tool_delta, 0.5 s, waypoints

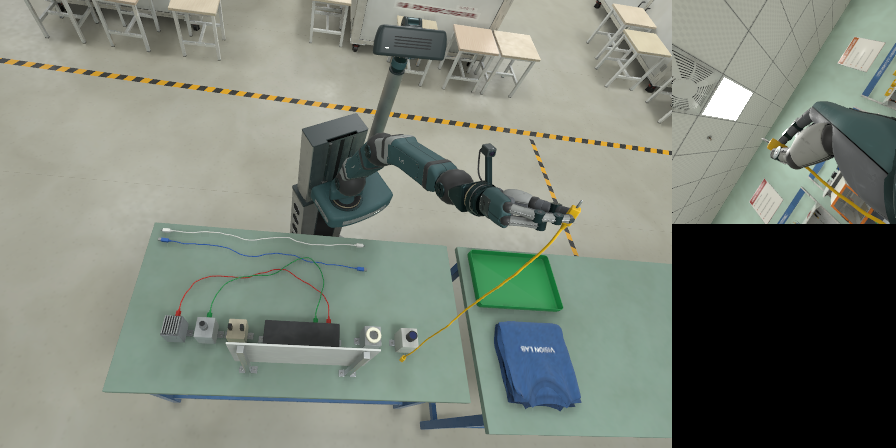R 416 425 298, 76 -49 -42, -62 -37 -69, 0, tips 17 42 124, 16 65 125, 7 45 63. Base. Camera 2248, 12 85 51, 99 -14 0

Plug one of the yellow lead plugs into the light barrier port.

R559310521532499527500t504532483i505468485m500500500 B500500500
